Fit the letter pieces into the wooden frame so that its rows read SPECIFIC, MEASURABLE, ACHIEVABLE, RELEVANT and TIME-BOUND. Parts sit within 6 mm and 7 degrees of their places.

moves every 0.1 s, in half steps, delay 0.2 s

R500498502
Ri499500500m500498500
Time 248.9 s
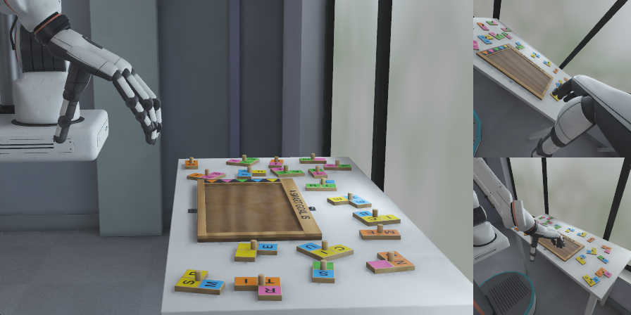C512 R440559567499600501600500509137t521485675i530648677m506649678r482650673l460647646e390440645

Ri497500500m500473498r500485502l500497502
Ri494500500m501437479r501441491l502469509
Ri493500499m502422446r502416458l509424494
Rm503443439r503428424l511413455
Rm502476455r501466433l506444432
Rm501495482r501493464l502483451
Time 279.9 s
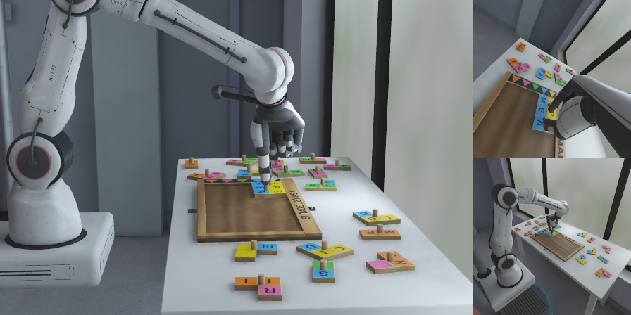C512 R516597649498600502521499598008t522546677i522587678m509563603r486557594l470556581e420493613

R516486572500538498500
R520494586500546498500l501500501
R520498586500548498500
R522498584500546498500
R518498578500542496500
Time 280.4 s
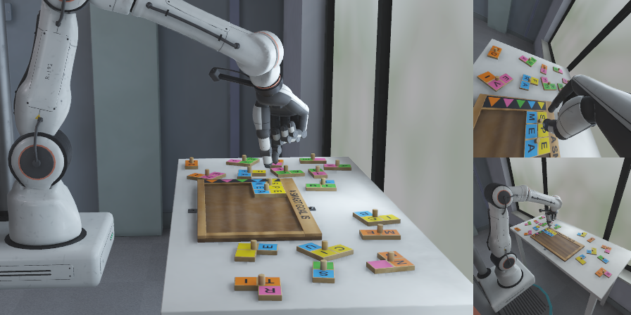C512 R520592663498600501546500589008t522546677i522587678m509562605r486557594l469556584e414492616

R516498570500538496500
R516496566502536496500
R516496562502534496500
R514500558500530496500
R514502558500530498500
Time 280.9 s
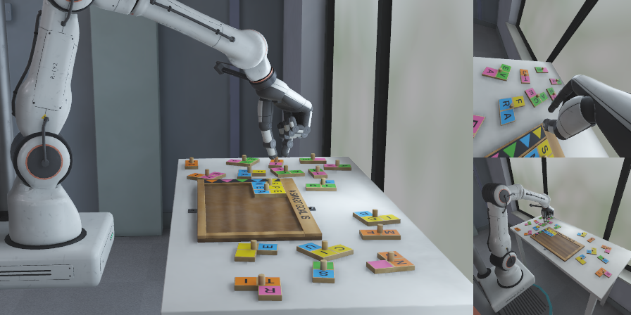C512 R526591684498600500577501564008t522546677i522587678m509562605r486557594l470556584e414492620

R514506556500530498500
R514512552500528498500
R512520544500524498500
R508522528500516498500
R502518514500508498500
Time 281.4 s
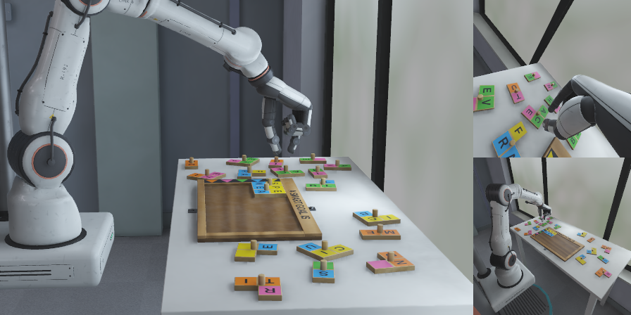C512 R530593699499600500591501541008t522546677i522587678m509562605r486557594l470556584e420494628

R500512504500504498500
R498508498
hold
R498500498
hold
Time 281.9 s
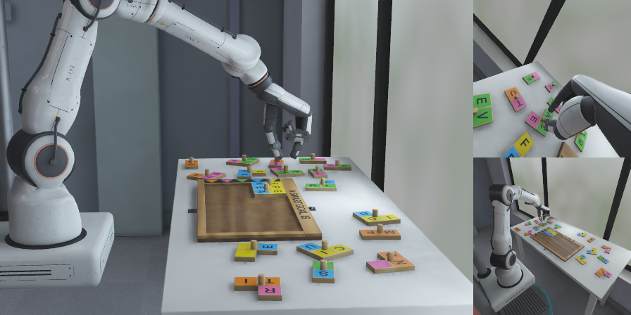C512 R531598703500600500595500533008t522546677i522587678m509562605r486557594l470556584e423496631

hold
R498504498
R498514496
R500522496
R500524498
R498520498
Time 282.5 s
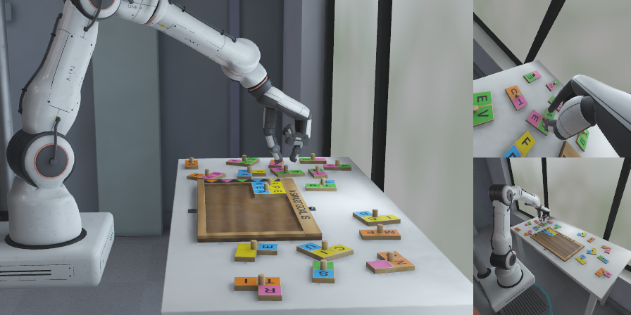C512 R531600703500600500595500533008t522546677i522587678m509562605r486557594l470556584e423496632

R498510498500500500500t500503500i500496500
R498502498t500505500i500494500
R500500498
Rt500505500i501494500
Rt500504500i501494500
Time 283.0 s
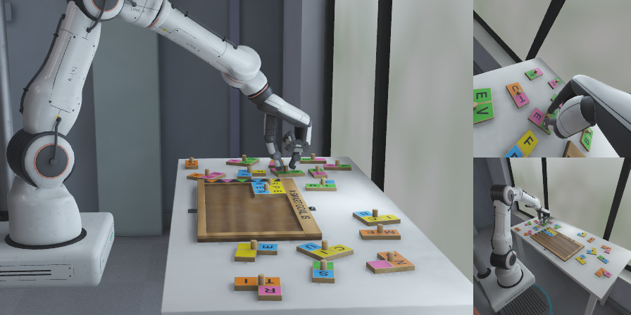C512 R531604703500600500595500533002t522549677i522583679m509562605r486557594l470556584e424497633

Rt499500500i500497500
Rt500503499i501495498m500500499r500500499l500500499
Rt500506498i501494497m500499495r500500496l500500496
R498496498t501507498
R498486498t501509498i501493498m500500495r500500496l501501496
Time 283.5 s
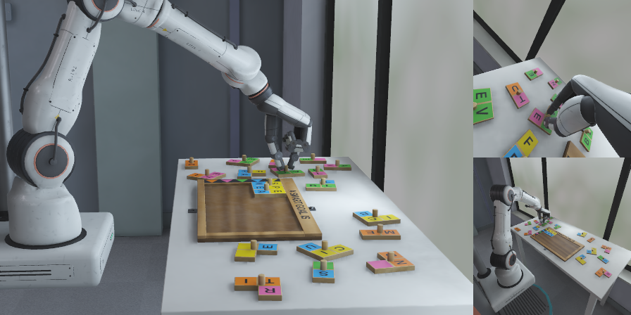C512 R531604703500600500595500533000t521551677i523579679m509562605r486557594l470556584e424497633

R498474498m500500495r500500496l501501497
R498458496500498500500r500500496l501501497
R496448494500496500500t500507498i501492498m500500496r500501496l500501497
R490450488500490500500m500500496r500501496l500501497
R484458478500482500500
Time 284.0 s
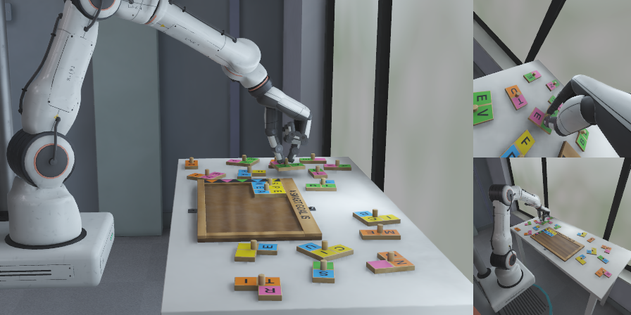C512 R531598703500600500594500533000t522552677i523580679m509561597r486557587l470557578e423496632

R478476466500474500500t501507498m500501497r499501497l500501498
R472490458500466500500
R470498456500464502500
R470498454500464502500m500501499r500502499
R470500454500462502500
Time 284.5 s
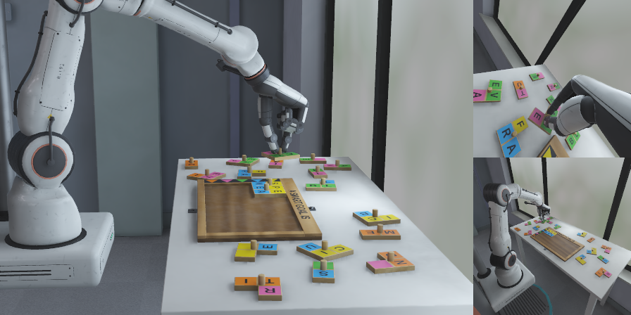C512 R526591695500600499584500554000t522552677i523579679m509563593r486558583l469559574e416493625

R468500452502460502500
R466500450502460502500
R464498446500456502500
R462500442500452502500
R458500436500446502500
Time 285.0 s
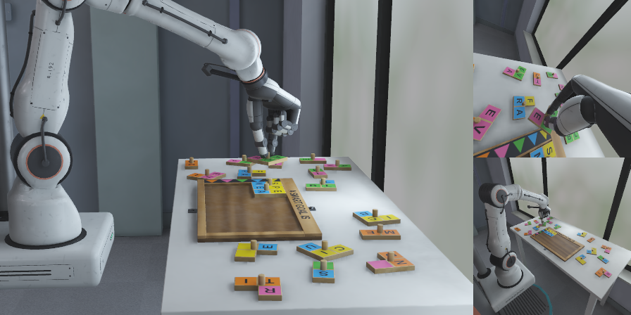C512 R517591683501600499559500581000t522552677i523579679m509564592r486560582l469559574e411491619

R452500430500440504500
R452502428498440504500
R454506428498442504500
R460512440498450506500
R470518454498462506500
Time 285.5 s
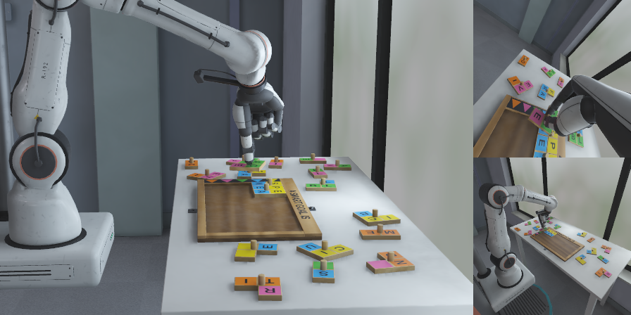C512 R505591665502600500510499599000t522552677i523579679m509564592r486560582l469559574e410491615

R482524472496478506500
R490524486496490504500
R496522494498496504500
R498518496
R500510498498500502500
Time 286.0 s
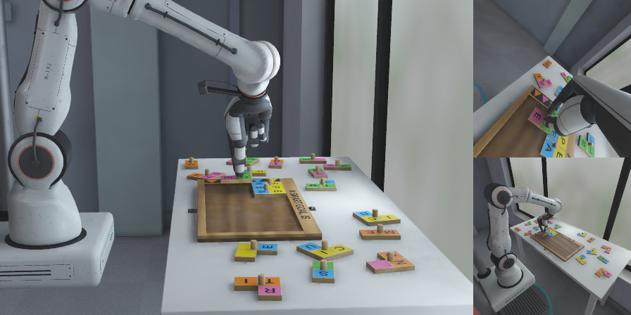C512 R500596657500600500486500599000t522552677i523579679m509564592r486560582l469559574e414492615

R498504500
hold
R498500498
hold
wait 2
R500502498
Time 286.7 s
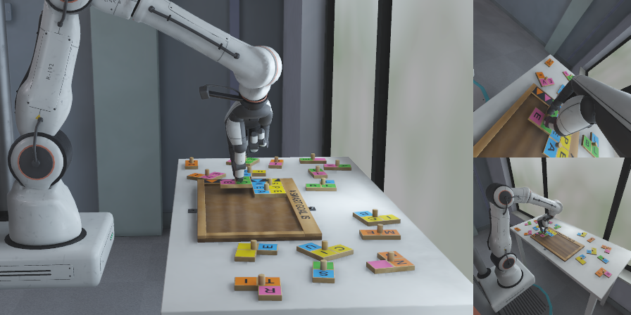C512 R500599657499600499485501599000t522552677i523579679m509564592r486560582l469559574e416492615

R500504498
R500506498
R500506498
hold
R502500500
R502502500500500498500
